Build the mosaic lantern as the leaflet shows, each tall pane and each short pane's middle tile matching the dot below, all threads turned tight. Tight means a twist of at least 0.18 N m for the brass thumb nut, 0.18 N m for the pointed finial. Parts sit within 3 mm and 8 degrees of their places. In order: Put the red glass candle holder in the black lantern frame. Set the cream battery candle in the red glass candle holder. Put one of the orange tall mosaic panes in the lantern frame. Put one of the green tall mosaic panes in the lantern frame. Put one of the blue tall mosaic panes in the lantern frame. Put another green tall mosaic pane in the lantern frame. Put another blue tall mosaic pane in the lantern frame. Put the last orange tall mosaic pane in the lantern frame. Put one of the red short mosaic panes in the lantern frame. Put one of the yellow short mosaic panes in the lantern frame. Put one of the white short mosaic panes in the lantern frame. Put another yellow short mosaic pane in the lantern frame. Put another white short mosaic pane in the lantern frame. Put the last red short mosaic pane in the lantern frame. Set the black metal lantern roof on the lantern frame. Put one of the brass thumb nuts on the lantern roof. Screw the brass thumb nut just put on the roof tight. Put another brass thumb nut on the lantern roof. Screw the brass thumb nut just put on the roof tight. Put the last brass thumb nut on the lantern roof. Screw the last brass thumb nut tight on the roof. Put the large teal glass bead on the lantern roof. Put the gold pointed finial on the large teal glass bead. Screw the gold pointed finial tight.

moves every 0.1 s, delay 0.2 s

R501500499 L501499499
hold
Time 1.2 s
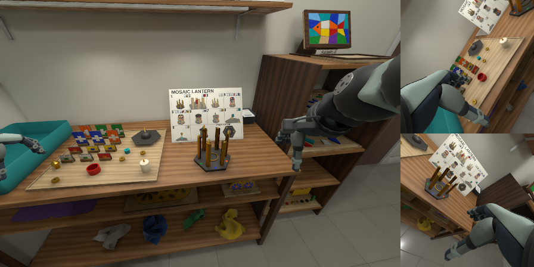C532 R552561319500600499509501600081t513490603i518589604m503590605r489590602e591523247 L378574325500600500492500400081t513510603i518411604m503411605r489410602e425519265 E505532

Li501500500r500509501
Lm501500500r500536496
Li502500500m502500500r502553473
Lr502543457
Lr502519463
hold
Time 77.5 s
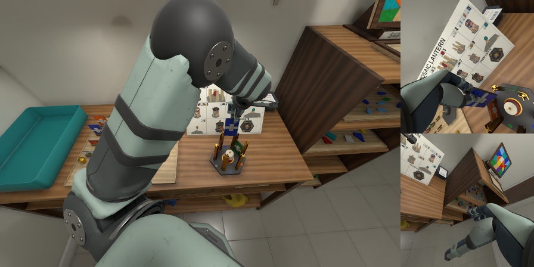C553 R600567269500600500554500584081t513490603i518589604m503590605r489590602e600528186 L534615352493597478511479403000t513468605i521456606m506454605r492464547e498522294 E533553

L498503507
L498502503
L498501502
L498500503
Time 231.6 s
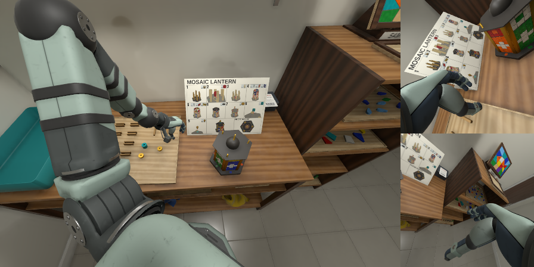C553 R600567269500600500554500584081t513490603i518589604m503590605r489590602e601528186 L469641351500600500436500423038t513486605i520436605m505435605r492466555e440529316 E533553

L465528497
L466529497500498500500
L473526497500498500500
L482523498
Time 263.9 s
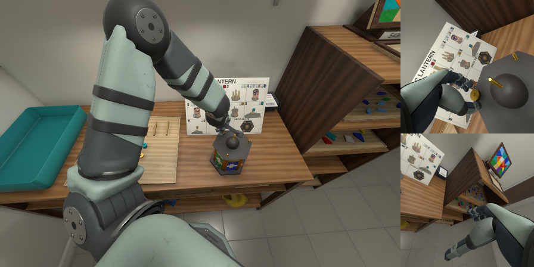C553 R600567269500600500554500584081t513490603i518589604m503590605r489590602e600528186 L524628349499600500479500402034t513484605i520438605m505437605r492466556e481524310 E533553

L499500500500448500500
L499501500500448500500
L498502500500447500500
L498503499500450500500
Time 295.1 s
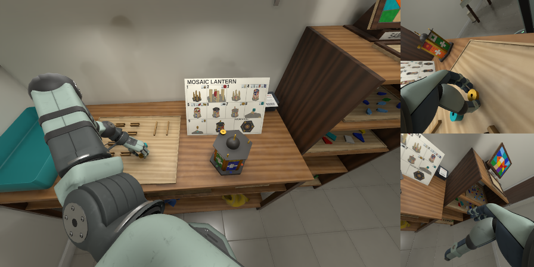C553 R600567269500600500554500584081t513490603i518589604m503590605r489590602e601528186 L426667339500600500401500510025t513480604i520442605m505443605r492466555e415558319 E533553

Lt500501500i500505500m500500499
Li499505500m500500499
Lt500496499i499501500m500503499
Lt500489498i499502499m500506499r500500499
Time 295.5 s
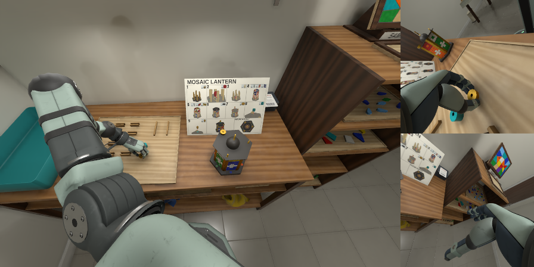C553 R600567269500600500554500584081t513490603i518589604m503590605r489590602e601528186 L425666339500600500401500510021t513480605i521447605m505446605r492466555e414558319 E533553

Lr500500497
Lt501489497i500503498m500505498
L501498499t501489497m500506497r500500498
L504489500500499500500i499504499r500500498
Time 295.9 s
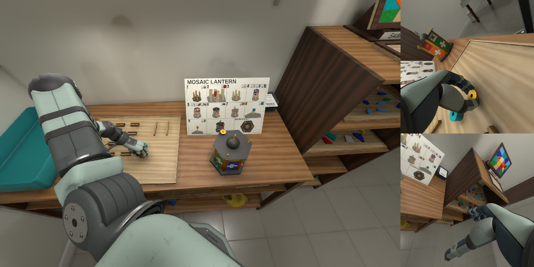C553 R600567269500600500554500584081t513490603i518589604m503590605r489590602e601528186 L425666339500600500401500510019t513478605i520447605m505447606r492466553e415558319 E533553

L511480500500498500500r500500498
L528474502500495500500t500489497m499507497r500500498
L544470504500491500500r500500498e519467498
L552467505500489500500t500488497r500500498
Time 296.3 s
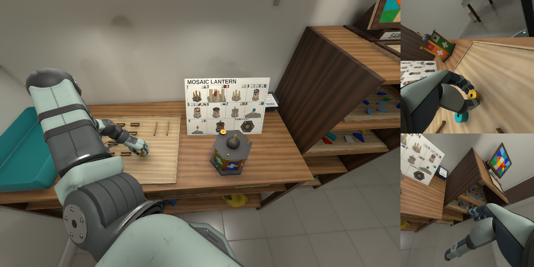C553 R600567269500600500554500584081t513490603i518589604m503590605r489590602e601528186 L429661340500600500400500508018t514478604i520447605m506447605r492466551e419551320 E533553

L554467505500489500500i500505498r500499498
L554467505500489500500t500487497
L554467505500489499500m500508497
L553467505500489499500t500486496r500499499
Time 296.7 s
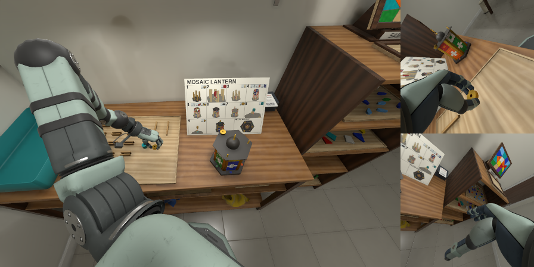C553 R600567269500600500554500584081t513490603i518589604m503590605r489590602e601528186 L452647343500600500400500491017t514477604i520448605m505447605r492466548e430535317 E533553

L553468505500489500500
L554467505500489500500m500509497
L554467505500489500500t499486496r500499499
L553469505500489500500
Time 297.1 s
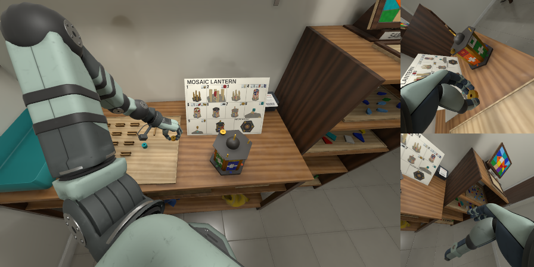C553 R600567269500600500554500584081t513490603i518589604m503590605r489590602e601528186 L476633345500600500403500474017t514477604i520448604m505446605r492465547e442523312 E533553

L554471505501488500500
L557475504501487500500
L559480502500487499500
L561487500500487499500
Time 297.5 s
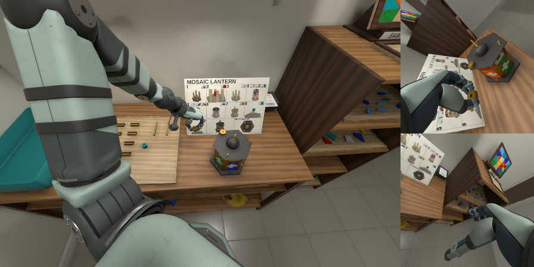C553 R600567269500600500554500584081t513490603i518589604m503590605r489590602e601528186 L500620348499600500409499457017t513477604i520448604m505446606r492464547e459515304 E533553

L560493498500486500500
L557500493500486500500
L551505488500487499500
L543509482501489499500
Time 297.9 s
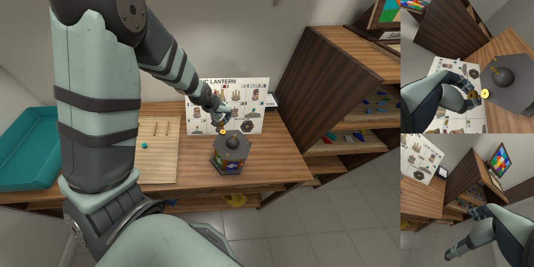C553 R600567269500600500554500584081t513490603i518589604m503590605r489590602e600528186 L527616348499600500420499440017t513477604i520448604m505446606r492464547e480515298 E533553

L535511478501490499500
L528512479500491499500e523510493
L520514482500493500500e512511505
L511513489i499504499m500510495e507510509
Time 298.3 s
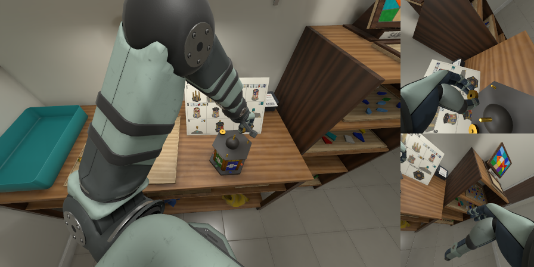C553 R600567269500600500554500584081t513490603i518589604m503590605r489590602e600528186 L546620340500600500431500428017t513477604i520448604m505446606r492464547e494519292 E533553

L502512496e504509509
L499507499e502505507
hold
hold
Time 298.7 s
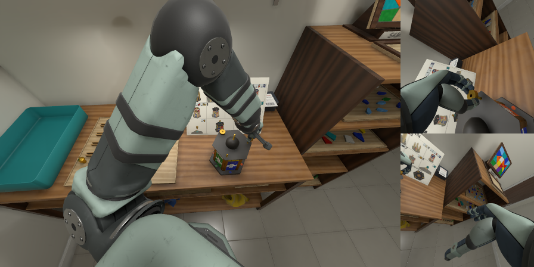C553 R599567269500600500554500584081t513490603i518589604m503590605r489590602e600527186 L551626336500600500434500424017t513477604i520448605m505446605r492464547e496522295 E533553

hold
hold
hold
hold
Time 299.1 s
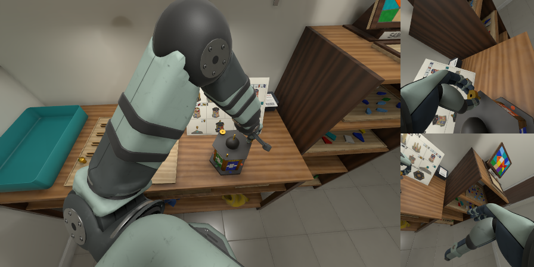C553 R600567269500600500554500584081t513490603i518589604m503590605r489590602e600528186 L551626336500600500434500425017t513477604i520448605m505446605r492464547e496522295 E533553

hold
L498499500
L497500501
hold
hold
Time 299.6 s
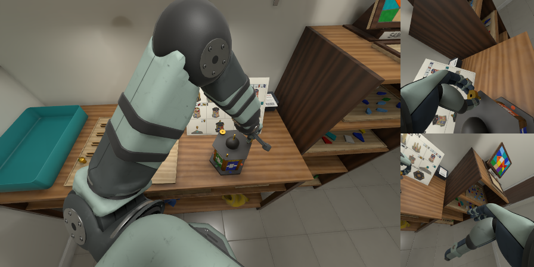C553 R600567269500600500554500584081t513490603i518589604m503590605r489590602e600528186 L550626336500600500434500425017t513477604i520448605m505446605r492464547e496522295 E533553

hold
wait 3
L499499499502499502500
L500499499504499504500e507503495
L501500499504500503500e503503501
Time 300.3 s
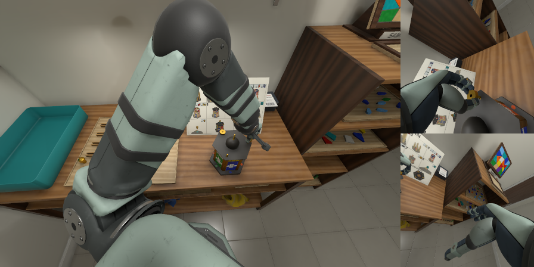C553 R600567269500600500554500584081t513490603i518589604m503590605r489590602e600528186 L550627336499600500435500424017t513477604i520448605m505446605r492464547e497522295 E533553

L500501499
L498502500t501487496m499511495
L498502500
L499502500
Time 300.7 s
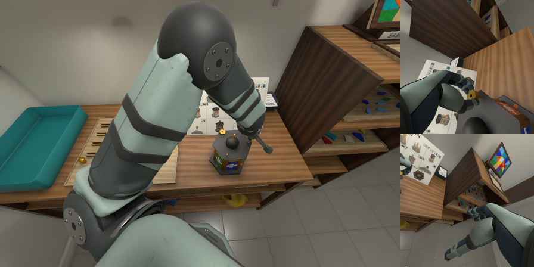C553 R600567269500600500554500584081t513490603i518589604m503590605r489590602e600528186 L551627336496600505435501424017t513477604i520448605m505446605r492464547e498523295 E533553

L499502500
hold
hold
L498500499
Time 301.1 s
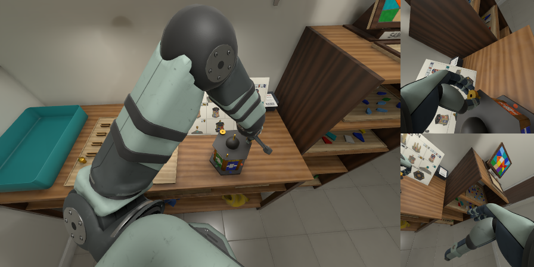C553 R600567269500600500554500584081t513490603i518589604m503590605r489590602e600528186 L551628336496600505435501424017t514477604i520448605m505447605r492464547e498524295 E533553

hold
Lt499485496
L499502499t499484495i499505499
L499504499m500511495
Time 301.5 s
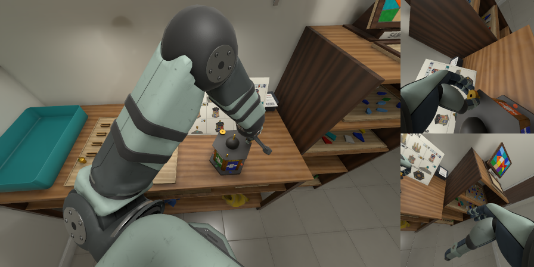C553 R600567269500600500554500584081t513490603i518589604m503590605r489590602e600528186 L551628336496600505435501424017t514477604i520448605m505447605r492464547e498524295 E533553

L498504500
L498503500
L498502499
L498501499500502500500
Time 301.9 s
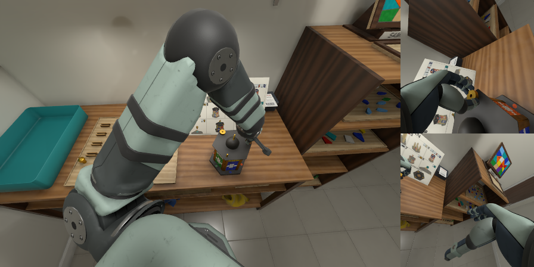C553 R600567269500600500554500584081t513490603i518589604m503590605r489590602e600528186 L551630336496600505435501424017t513477604i520448605m505447605r492464547e499525296 E533553

L498500499500513500500
L498499498500525500500
L497499498499536500500
L497500498499545500500
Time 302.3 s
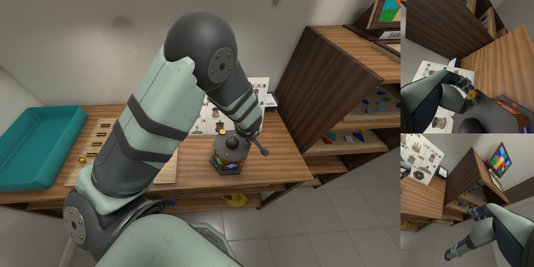C553 R599567269500600500554500584081t513490603i518589604m503590605r489590602e600528186 L550631336496600505425501434017t513477604i520448605m505446605r492464547e495525300 E533553

L496500498500548500500
L496499498500549500500
L496499499500550500500
L496499499499549500500
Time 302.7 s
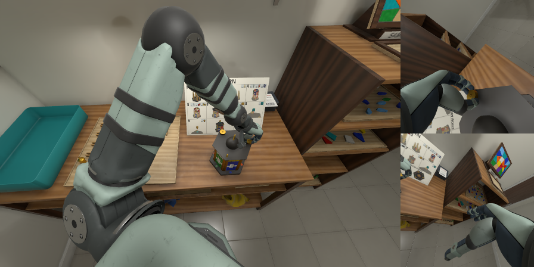C553 R600567269500600500554500584081t513490603i518589604m503590605r489590602e600528185 L550631336500600506400500495017t513476604i520448605m505446605r492464547e487529311 E533553

L496499500499548500500
L496499500500548500500
L496499501500549500500
L496499501500548500500
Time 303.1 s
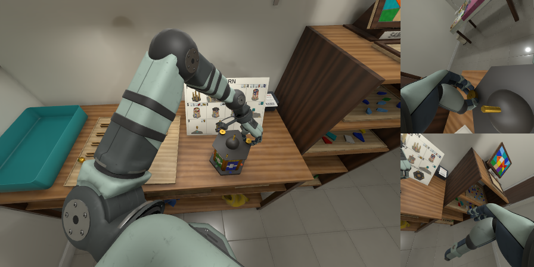C553 R599567269500600500554500584081t513490603i518589604m503590605r489590602e600528185 L550630336504600504424500565017t513476604i520448605m505446605r492464547e488541319 E533553

L496500501500548500500
L496500501500548500500e515550507
L496499501500548501500e521546496
L497500501500547501500e526536488
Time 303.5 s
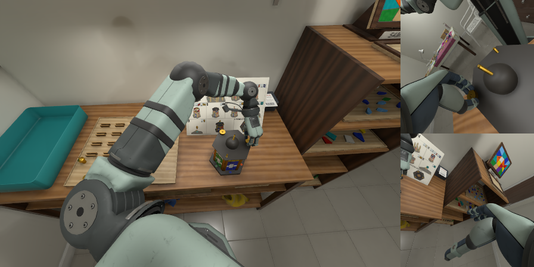C553 R599567269500600500554500584081t513490603i518589604m503590605r489590602e600528185 L549631336507600500489500599017t513476604i520448605m505446605r492464547e494561324 E533553

L497500501500548501500e530523482
L497499501500549500500e528511478
L498500501500548500500e525505478
L499499502501548500500
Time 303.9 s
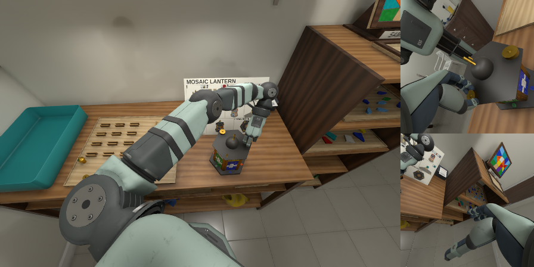C553 R599567269500600500554500584081t513490603i518589604m503590605r489590602e600528186 L549631337505600496559500581017t512477604i520449605m505447605r492464546e506571317 E533553

L499499502501549500500e517503482
L499500502501547500500
L499500501501540500500
L499500501500530500500
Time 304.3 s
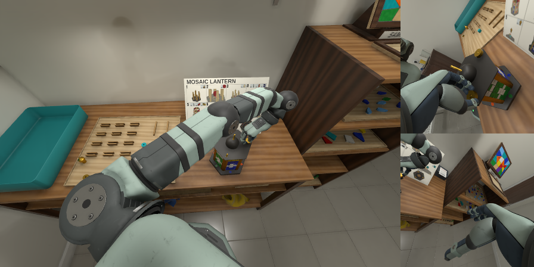C553 R599567269500600500554500584081t513490603i518589604m503590605r489590602e600527186 L550630338501600494598500518017t512477604i520449605m505447605r492464546e513571310 E533553

L499500501500516500500
L498500501500505500500
hold
Lt502484496i500503499m500512495
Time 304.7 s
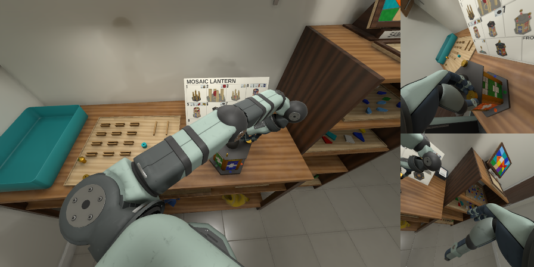C553 R599567269500600500554500584081t513490603i518589604m503590605r489590602e600527186 L550630338498600494598501481017t512477604i520449605m505447605r492464546e515571308 E533553

Lt502488497m500509496
L498499501t501496499i500501500m500503499
L498498501t500500499i500499500m499500500
L498498501t500501500m500499500
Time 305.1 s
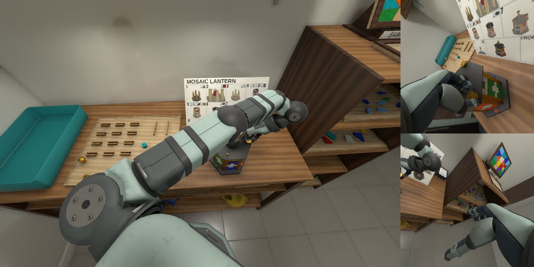C553 R599567269500600500554500584081t513490603i518589604m503590605r489590602e600527186 L550630338498600494598501480017t512478604i520449605m505447605r492464546e515571308 E533553

L498497500501497499500i500499500
L497496499501487499500t500501500i500498500m500499500
L497495498500474500500t500502500i500496500m500497500
L496494498500462500500t500506500i500491500m500493500r500501502
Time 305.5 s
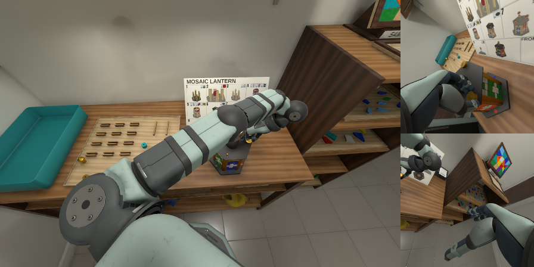C553 R599567269500600500554500584081t513490603i518589604m503590605r489590602e600527186 L550630338499600494599500485020t511479604i520448605m505444605r492464546e515569308 E533553

L495494498500454500500t501504500i500491500r500501504
L495496498500452500500r500501504
L496498497500451500500r500501505
L497498497500452499500r500501504
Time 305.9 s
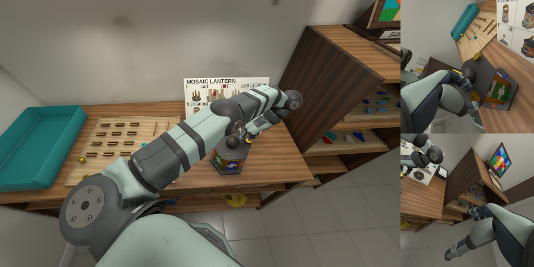C553 R599567269500600500554500584081t513490603i518589604m503590605r489590602e600527186 L549627338502600494590501544032t512484604i520439605m505438605r492465549e510567313 E533553

L497498497500451499500r500501504
L497499497500451500500
L497499497500452500500
L498499498500452500500
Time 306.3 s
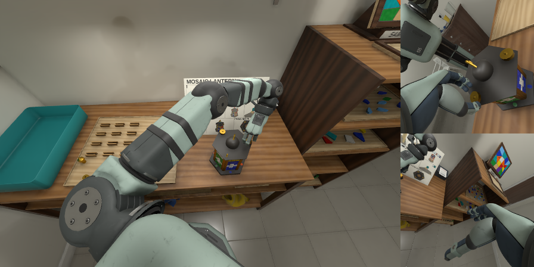C553 R599567269500600500554500584081t513490603i518589604m503590605r489590602e600527185 L549627337505600497535500594034t512484604i520438605m505437605r492466555e498557321 E533553

L499499498500451499500
L500499498500452499500
L501499498500452500500
L501499498500452500500
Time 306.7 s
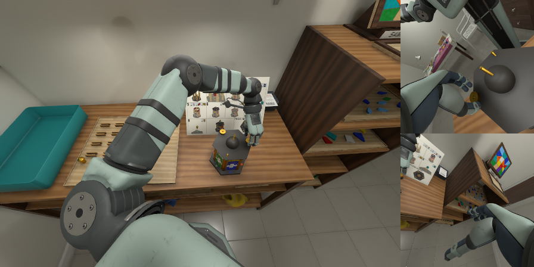C553 R600567269500600500554500584081t513490603i518589604m503590605r489590602e600527185 L549627336506600502461500592034t512484604i520438605m505437605r492466555e482546325 E533553

L501499498501451500500
L501500498501451500500
L501499499501452499500
L501499500501451499500
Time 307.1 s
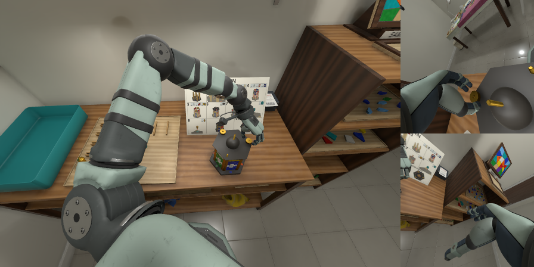C553 R600567269500600500554500584081t513490603i518589604m503590605r489590602e600527185 L550627335502600505409500541034t512484604i520438605m505437605r492466555e470538325 E533553

L502499500500451500500
L502499501500451500500
L502500501501451500500e537491482
L501501501501451500500
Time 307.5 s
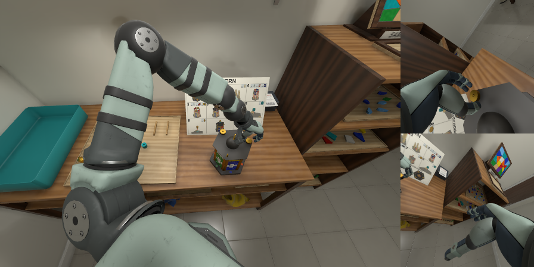C553 R600567269500600500554500584081t513490603i518589604m503590605r489590602e600527186 L550627335498600505406500467034t512484604i520438605m505437605r492466555e475532319 E533553

L501503502501452500500
L501504501500459500500
L500504500500468500500
L499503501500482500500
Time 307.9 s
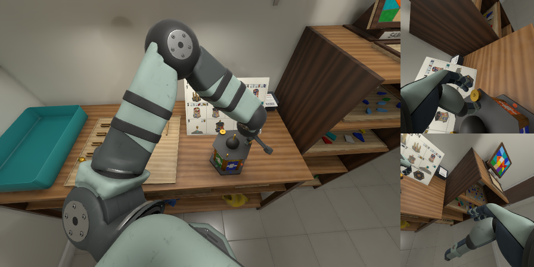C553 R600567269500600500554500584081t513490603i518589604m503590605r489590602e600528186 L551629337495600503451500413034t512484604i520438605m505437605r492466555e494533311 E533553

hold
L498500500
hold
hold
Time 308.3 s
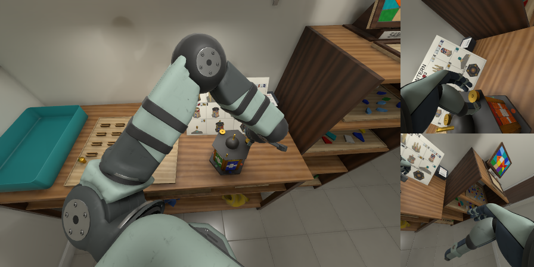C553 R599567269500600500554500584081t513490603i518589604m503590605r489590602e600527186 L551630337494600502472500404034t512484604i520438605m505437605r492466555e498535308 E533553

hold
hold
L498501499500501497500t500499500m501502500
L497502499499502495500t500495500i500504500m501505500
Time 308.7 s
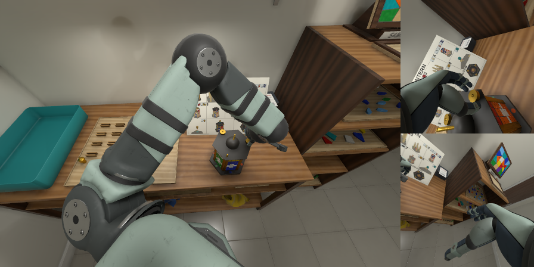C553 R600567269500600500554500584081t513490603i518589604m503590605r489590602e600528186 L551630337494600502472500404034t512484604i520438605m505437605r492466555e498535308 E533553

L497502499499502496500t500492500i500507500m500508500
L498501499500502498500t500491500i500509500m500505500
L499500500500502500500t500497500i500504500m500505500
L499499500500502500500t500502500i500504500m500501500
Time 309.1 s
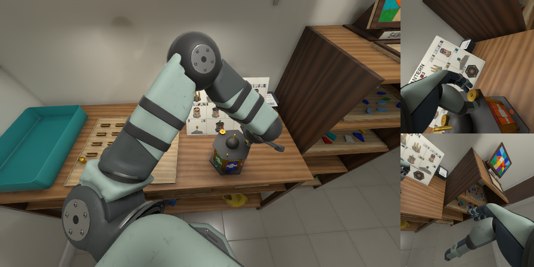C553 R600567269500600500554500584081t513490603i518589604m503590605r489590602e600528186 L551631336500600501469501405023t512479604i520443605m505443605r492466555e496535310 E533553

L499500500500502500500t501495499i499501500m500503499
L498500499500505500500t501487497i499503499m500505498r500500498
L498500499500515500500t501485496i499504499m500506498
L498499499500527500500i499505498m500506497r500500497
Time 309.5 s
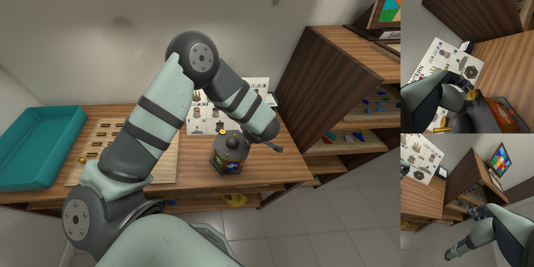C553 R600567269500600500554500584081t513490603i518589604m503590605r489590602e600528186 L551631336499600501466501406020t513478604i520446605m505445605r492466555e494534311 E533553

L498499499499539500500t500486496i499507498m499508497
L498500499499548500500m499509497r500500498
L498499499500552499500t501485496r500500498e457513526
L498499499500553499500t501484495i499507498r500500498
